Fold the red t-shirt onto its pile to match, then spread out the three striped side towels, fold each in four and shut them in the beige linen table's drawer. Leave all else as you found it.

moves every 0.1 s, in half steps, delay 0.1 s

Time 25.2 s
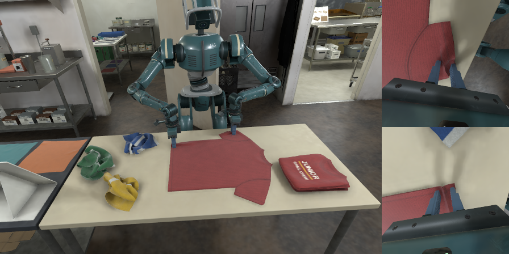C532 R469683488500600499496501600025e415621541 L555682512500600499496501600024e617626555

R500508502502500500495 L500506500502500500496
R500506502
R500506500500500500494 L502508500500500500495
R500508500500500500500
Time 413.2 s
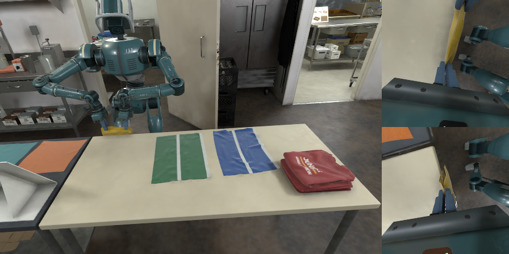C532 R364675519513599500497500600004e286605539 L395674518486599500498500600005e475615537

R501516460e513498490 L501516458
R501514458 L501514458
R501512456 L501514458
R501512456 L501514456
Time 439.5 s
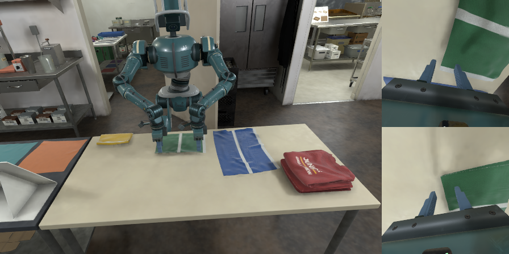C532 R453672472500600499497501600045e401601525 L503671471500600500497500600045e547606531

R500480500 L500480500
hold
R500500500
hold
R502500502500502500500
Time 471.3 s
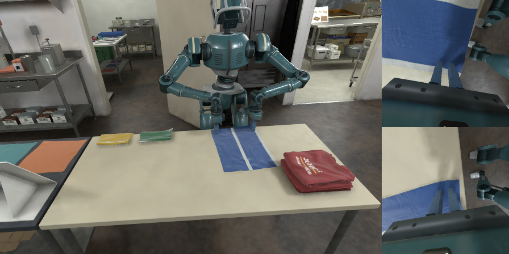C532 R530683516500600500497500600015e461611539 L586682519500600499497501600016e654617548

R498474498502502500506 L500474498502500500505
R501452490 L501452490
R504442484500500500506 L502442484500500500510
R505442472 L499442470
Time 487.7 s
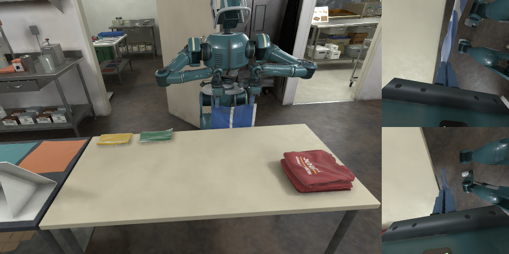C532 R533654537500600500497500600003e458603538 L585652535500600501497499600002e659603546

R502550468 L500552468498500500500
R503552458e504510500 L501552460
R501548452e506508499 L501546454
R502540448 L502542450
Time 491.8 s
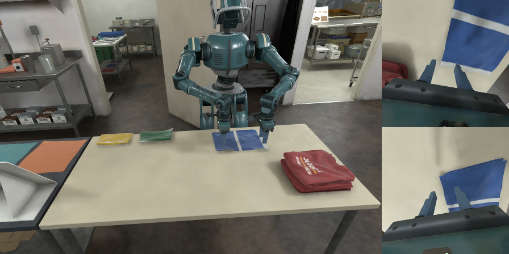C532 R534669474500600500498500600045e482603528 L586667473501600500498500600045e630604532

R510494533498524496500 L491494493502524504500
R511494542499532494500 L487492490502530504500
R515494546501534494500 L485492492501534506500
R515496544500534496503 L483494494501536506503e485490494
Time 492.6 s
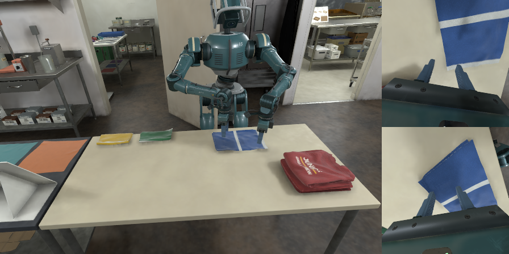C532 R541666491505600496546501589051e473606532 L580665470494600504545499589051e624602530

R518500534500534496500 L482498498502536504500
R519500530500534496500 L482498498502536502500
R519500526500536498500 L482500500500534502500
R519500524498536498500 L482500502500534502500
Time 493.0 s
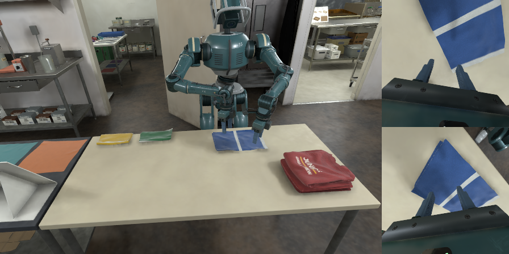C532 R544666497506600495564500577054e473608532 L577664470494600506565500576054e619602530

R521502525498534498500 L481502504502534502500
R521502525498534498503 L479502506502534502503
R522504523498534498500 L479504510502534502500
R524506521498534498500 L478506514502534502504
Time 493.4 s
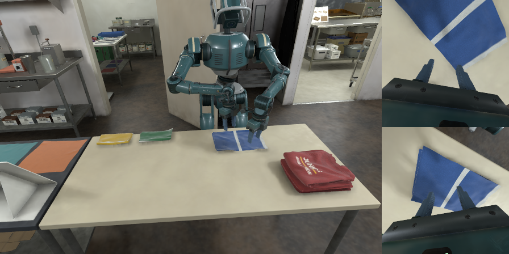C532 R549666503506599492582500557057e475610533 L572665471494599508582500557057e615602529

R524508519498536498500 L478508516502534500500
R524508519498536498500 L478508518504536500500
R524510519498534498500 L478508520504536500500
R524510515498534500503 L475510523504534502500
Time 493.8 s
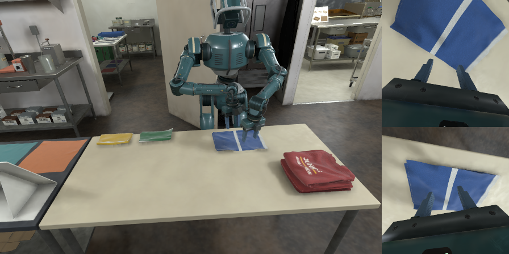C532 R554668507504599489595499531057e479614533 L567667475496599512595500531058e611603529

R525510513496534500500e526510499 L475510525504534500500e488500501
R525512513496534500500e526510499 L477512526504534500500e486498500
R519510508496528500500 L480508520502528500500
R515508506498520500500 L484506514502518500500
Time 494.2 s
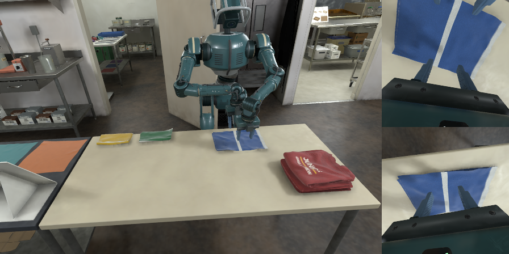C532 R559671510501599485600500507060e485617533 L562669480499599515600500507058e608603530

L493504507502510500500
hold
hold
R500500500
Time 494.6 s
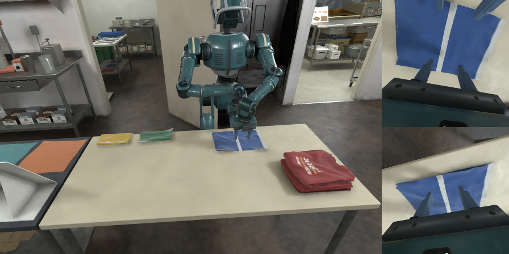C532 R560671510500599485600500503060e486617533 L561669481500599516600500502058e607604530

R500504500 L500504500
R500520498 L500520502
R500540498498502500500 L498540502
R500550498 L498550500
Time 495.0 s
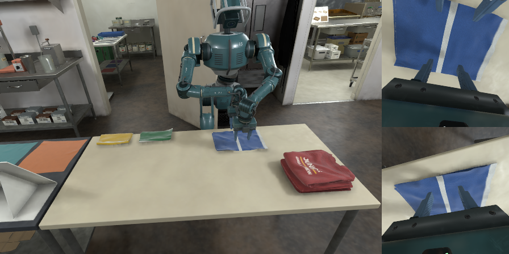C532 R560675510500599484600500503060e486619534 L561674481499599516600500503058e606606531

R500546498 L500548500
R500528500 L500530500
R500510500
hold
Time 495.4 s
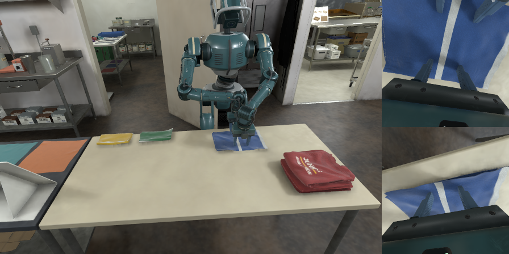C532 R560682510500599484600500502060e487622535 L561680481500599516600500503058e603609532

R500500500 L500500500
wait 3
R502498500
hold
hold
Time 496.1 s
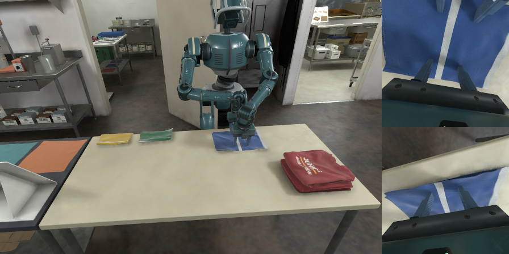C532 R561682510500599484600500502060e487622535 L561680481500599516600500503058e603609532

hold
R500502500 L500502500
R500506500 L500504502
R500508498 L500506502
R500508498 L500508500
R500508498500500500497 L500508500
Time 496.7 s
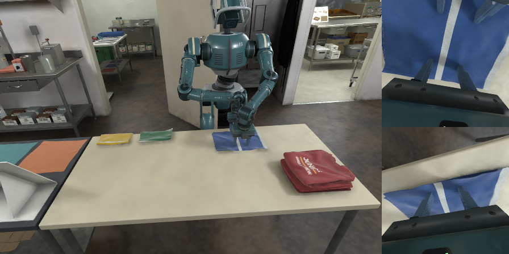C532 R561682509500599484600500502060e487622535 L561681481500599516600500503058e602609532

R500508500500500500509 L500508502
hold
L500508502500500500500
R498508500
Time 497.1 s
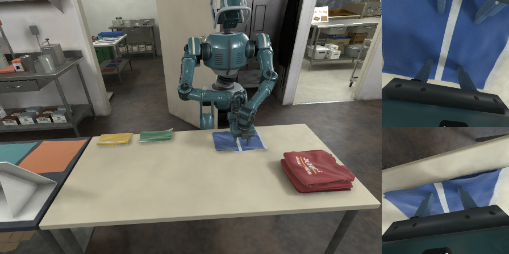C532 R561682509500599484600500502059e487622535 L561681481499599515600500503058e603609532

hold
R498508500502500500494 L502508500502500500495
hold
hold
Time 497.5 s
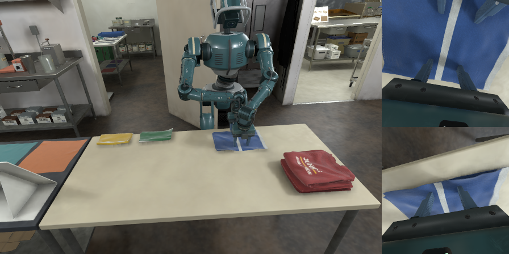C532 R561682509500599484600500503053e487622535 L561681481499599515600501503054e603609532

L500508502
R498508500500500500495 L500506502500500500495
hold
L502508500
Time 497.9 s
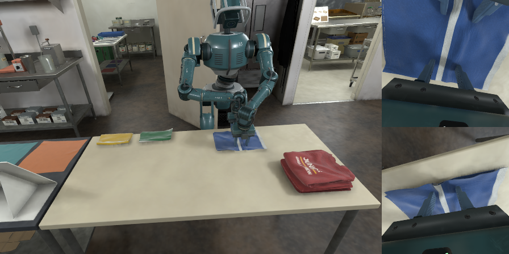C532 R561682509500599484600500503049e487622535 L561681481499599515600501503049e603609532

hold
R500510500500500500495 L502508500502500498495
hold
R498508500 L502508502500500500500
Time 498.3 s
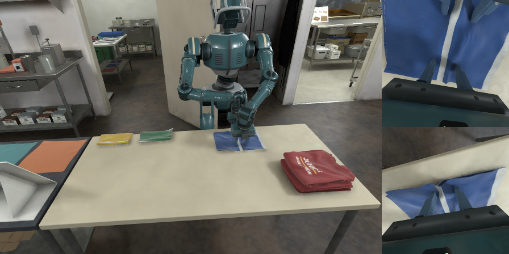C532 R561682509500599483600500503044e487622535 L561681481499599516600500503044e602609532

hold
R498508500502502500495 L502506500500500500495
L502508500
R500508500500500500500
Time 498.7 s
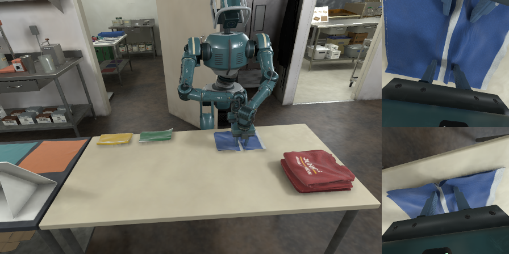C532 R561682509500599484600500502040e487622535 L561681481499599515600501503040e603609532

hold
R500508500500500500494 L502508500502500500494
hold
hold
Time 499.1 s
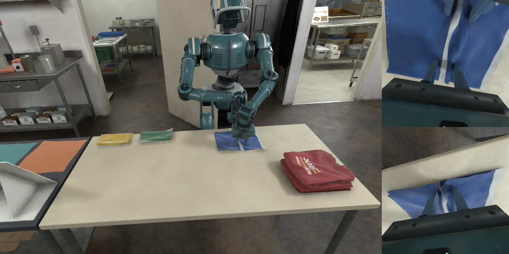C532 R561682509500599483600500502034e487622535 L561681481499599515600501502034e603609532

R498510500
R498508500502500500496 L502508500500500498496
hold
hold
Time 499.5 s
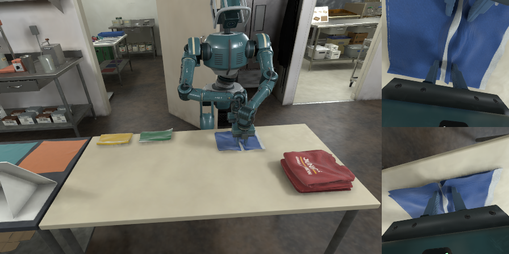C532 R561682509500599484600500503030e487622535 L561681481500599515600500502030e603609532

hold
R498510500500500500494 L502506502502500500494
hold
R498508502 L502508500
hold
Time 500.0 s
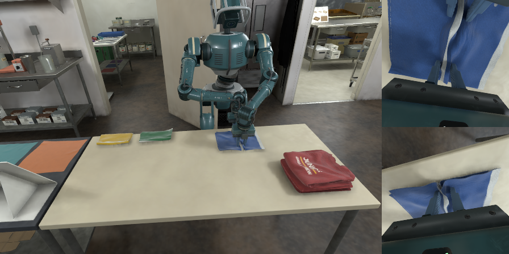C532 R561682509500599484600500503025e487622535 L561681481499599515600500502025e603609532

R500508500500500500495 L502508500500498500495
hold
R500510500
hold
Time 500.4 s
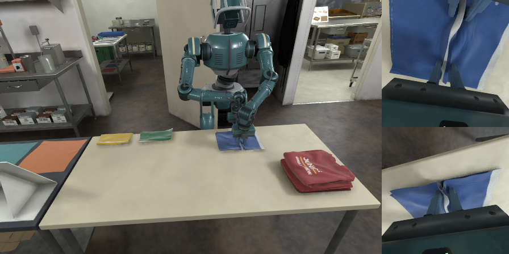C532 R561682509500599483600500503021e487622535 L561681481499599515600501503021e603609532

R500508500502502500494 L502508502500500498493
hold
L502508500502500500500
hold
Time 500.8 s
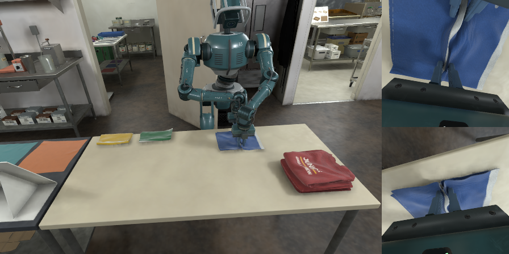C532 R561682509500599484600500502016e488622535 L561681481499599515600500503015e603609532

R500508502500500498494 L500508500502500500495
hold
L500508500500500500494
R500510500
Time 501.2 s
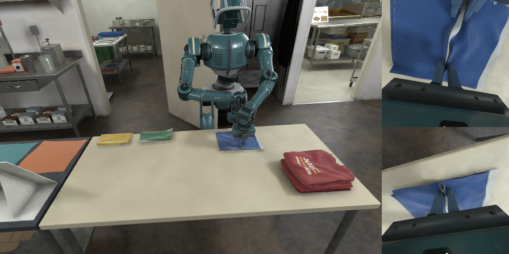C532 R561682509501599484600499502011e487622535 L561681481499599516600500503006e603609532

R500510500502500500494 L500506502
R500508500502500500494
R500508502 L500508500
R500508502500500500500
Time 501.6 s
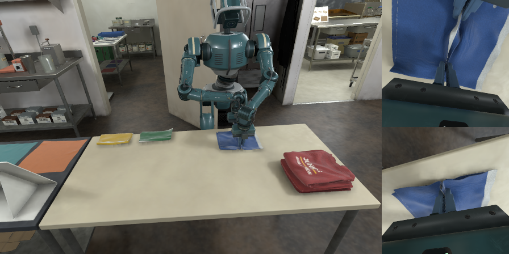C532 R561682509501599484600500502004e487622535 L561681481499599515600500503006e603609532

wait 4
R500510500
hold
R500508502
hold
hold
L502506500
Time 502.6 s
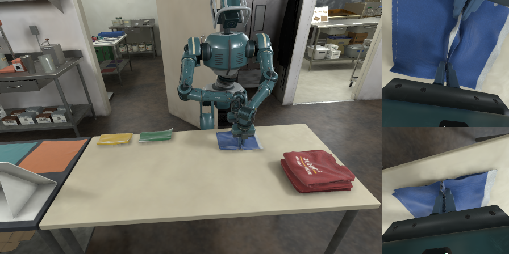C532 R561682509501599484600500502004e487622535 L561681481499599515600500503006e603609532

R500510500
hold
R500508502 L500508500
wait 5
R500510500
hold
R500508502
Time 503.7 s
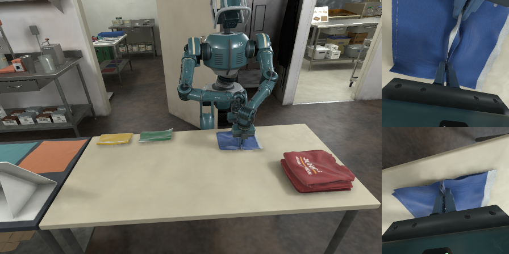C532 R561682509501599484600500502004e487622535 L561681481499599515600500503006e603609532

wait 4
R500510500
hold
R500508502
hold
hold
L502506500
R500510500
L500508500
R500508502
hold
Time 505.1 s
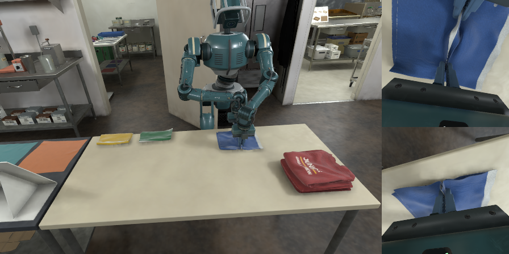C532 R561682509501599484600500502004e487623536 L561681481499599515600500503006e603609532

hold
hold
hold
R500510500
hold
R500508502
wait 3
R500510500 L502506500
hold
R500508502 L500508500
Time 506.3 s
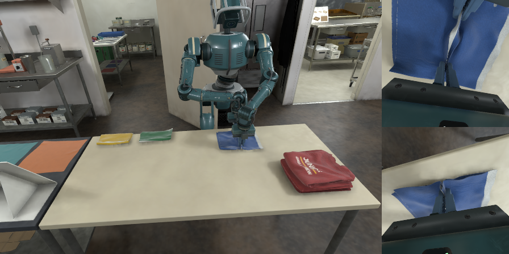C532 R561682509501599484600500502004e487623536 L561681481499599515600500503006e603609532

hold
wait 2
R500494502 L502494500
R500478502 L502476500
R500454500 L500452498500500500490
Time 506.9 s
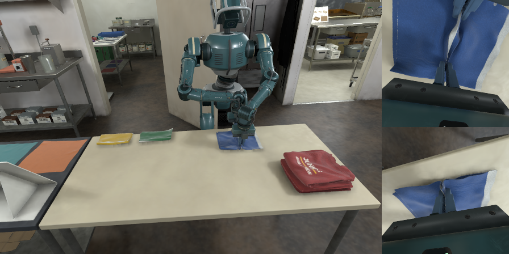C532 R561680509501599484600500502004e487622535 L561679481499599516600500503005e605609532

R498438502500498500500 L498436500
R496432502500496500500 L500432500500498500500
R496434504502494500500 L500432500500496500500
R493434505502492500500 L498432502500492500500
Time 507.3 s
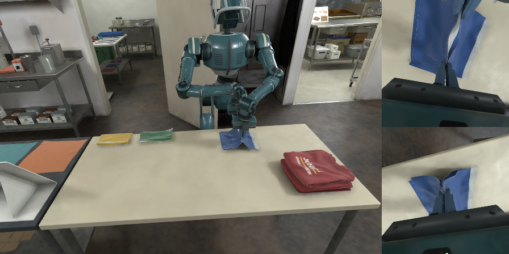C532 R560665510501599484600499506004e485617533 L561663481499599515600500505004e610603530

R487436511502486502500 L494434503502488500500
R474448513502478502500e471468493 L491446511500480500500
R464462516502472500500 L490460517500472500500e523482497
R458472517502468500500 L489472523500468500500
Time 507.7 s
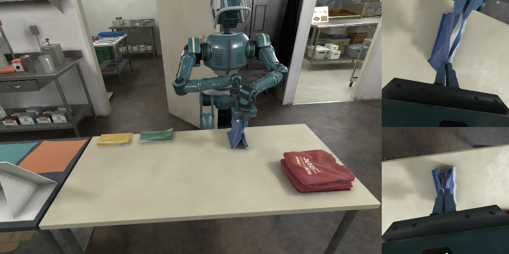C532 R555655512503599485598500520004e479611531 L559653484497599515598500518004e614598528

R456478517502468500500 L487478525500466500500
R454484517502468500500 L487484527500466500500
R454486517500468500500 L487486529500466500500
R456488517500468500500 L486488531500468500500
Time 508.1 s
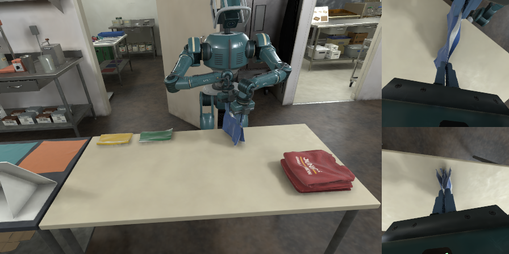C532 R545651516507599487590499543004e468608534 L556649489493599514591501542004e618598529

R456490517500468502500 L486490531500468500500
R456492517500468502500 L486492531502468500500
R458494517500468500500 L486494531502466500500
R460496518502468500500 L486496531500466500500
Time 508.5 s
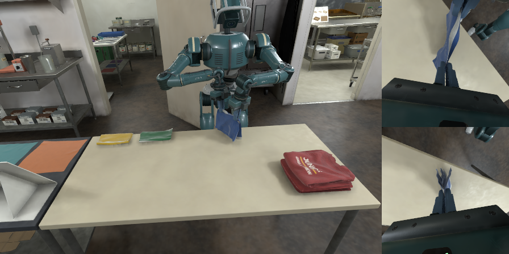C532 R535649520511599488575500566004e457605539 L553647497489599512576501565004e622600529

R460498518502468502500 L486498533500468498500e510502501
R462500520500468502500 L486500535500468498500
R462500520500468502500 L484500536500466500500
R462502520502468502500 L484500538500466500500
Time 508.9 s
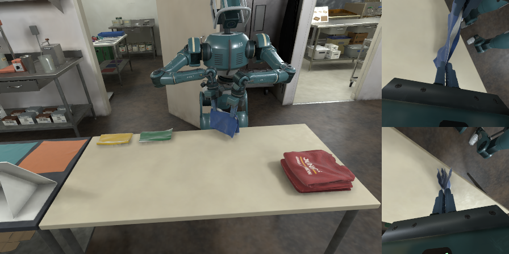C532 R528648523512599491560500580004e448604545 L549647504487599509561500579004e624601530

R464502518502468502500 L483502542500468498500
R465504520500468502500 L483502544500468498500
R465504520500468500500 L481502546500468500500
R466504518502468500500 L480504548500466500500
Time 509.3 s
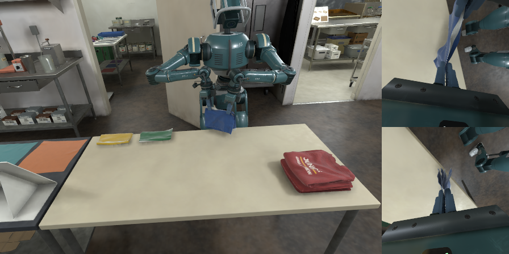C532 R520649527514599494539500592004e441602552 L545647514486599506540500592004e625604531

R466504518502468500500 L480506548500466500500
R467506520500468502500 L478506550500468500500
R467508522500468500500 L476508552500468500500
R467514522500470500500 L476514554500470500500
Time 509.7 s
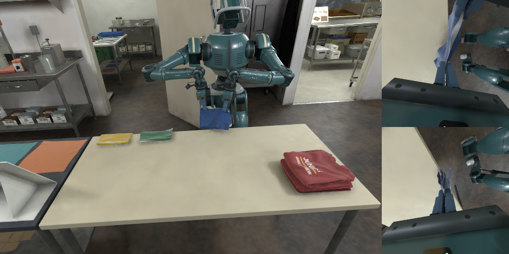C532 R513650532515599498516500599004e435600559 L541648524484599502516500599004e623607531

R469524521500472500500 L476524550500472500500e481516504
R478542518500478502500 L482542538500478500500e485522506
R485554512500486502500 L487556527502486500500e491528509
R491550507502492500500 L492552517502492500500e495528509
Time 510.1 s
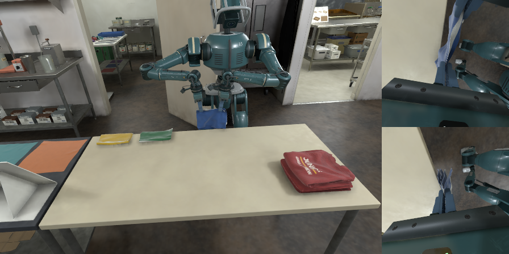C532 R508660536515599500499500600004e431601565 L536658533484599500500500600004e620612533

R494538503500496500500 L495538509500494500500
R498520504 L497522506
R498506502
R500500500
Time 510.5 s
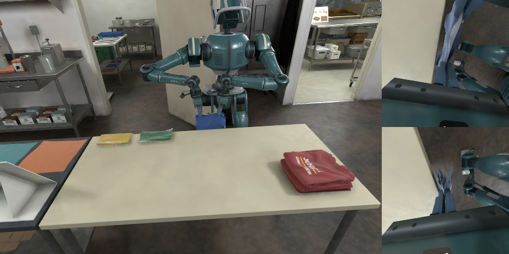C532 R508663536515599500497500600004e431602567 L536662534484599500498500600004e619615534

hold
hold
hold
hold
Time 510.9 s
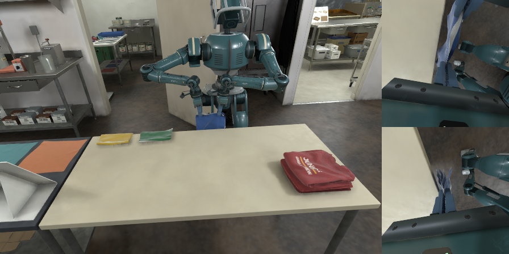C532 R508663536515599500497500600004e431602567 L536662534484599500498500600004e619615534

hold
hold
R501508494 L502508496500500498500
R499518488 L503518490
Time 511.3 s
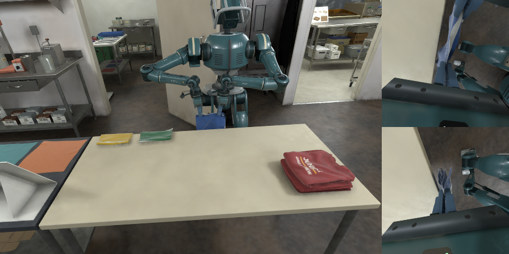C532 R508664536515599500498500600004e431603566 L536662534484599500498500600004e619615534

R500526482e507504491 L502526480
R501530474 L501532472
R500530466 L502532468
R500528464 L502528466
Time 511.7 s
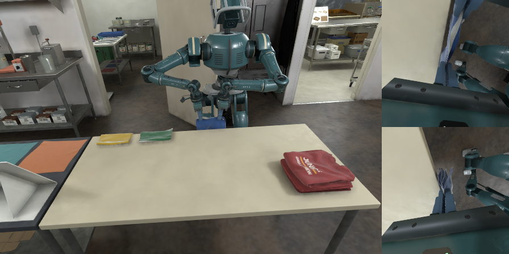C532 R508671529515599501497500600004e433604564 L536669528485599500498500600004e619617535

R500524462 L500522462
R501522460 L501522460
R501518458 L501520458
R501516458 L503518458
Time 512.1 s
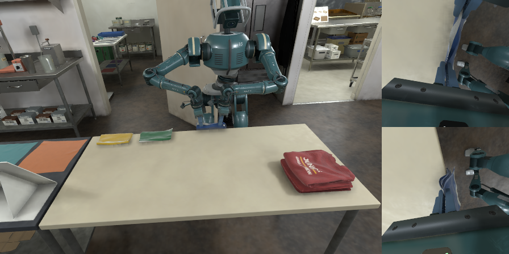C532 R508675521515599501497499600004e437607560 L536674519485599500498500600004e618617535

R501514458 L503514458
R501514456 L501514456
R499514456 L501514456
R501512458 L501512458
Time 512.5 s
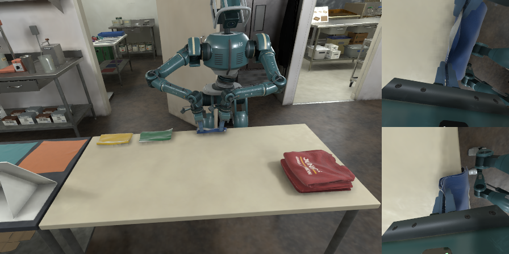C532 R508679511515599501497499600004e441609556 L537677510484599500498500600004e616617535

R500508466 L502510466
R499506474 L503506474
R500504486 L502504486
hold
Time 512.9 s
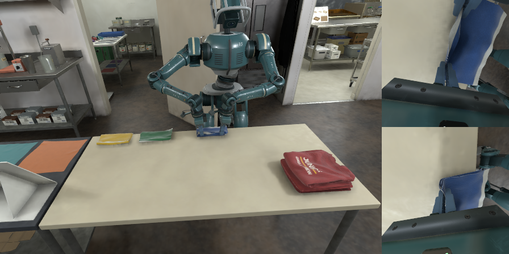C532 R509680507515599501497500600004e443610553 L537678505484599500498500600004e614617535

L500500500
hold
hold
hold
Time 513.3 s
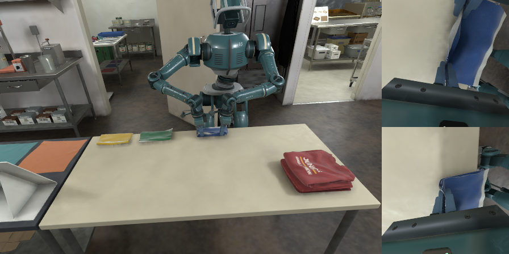C532 R509680507515599501497500600004e443610553 L537678505484599500498500600004e614617535

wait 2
R498502500500500498504 L500500500500498498510
R498502498500500498515 L500502500500498498515
L498502498
R502500496498500500518 L498500496500500500518
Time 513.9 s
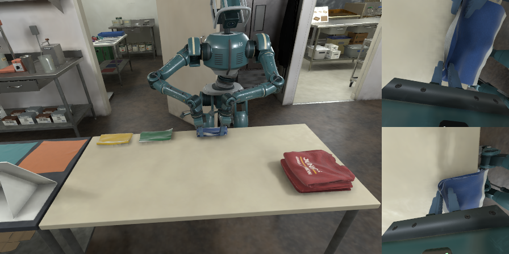C532 R508680506516599501498500600023e443610554 L537679505485599500497500600024e613617535

R501496492 L499496494
R501490488500500500517 L499490490500500500516
R500478484 L502480484
R498468484500500502509 L504468482500500500510
